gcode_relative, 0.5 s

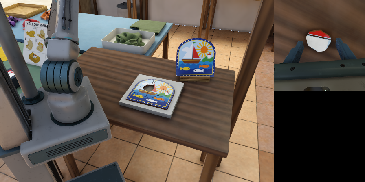R 65 405 31, 0 0 -100, 96 -28 0, 74. Base. Camera 65 -648 690, 30 73 -62, 91 -41 -3

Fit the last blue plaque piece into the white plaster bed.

G91 G1 X0.0 Y0.2 Z-8.4 A0.0 B0.0 C0.0 S46.7
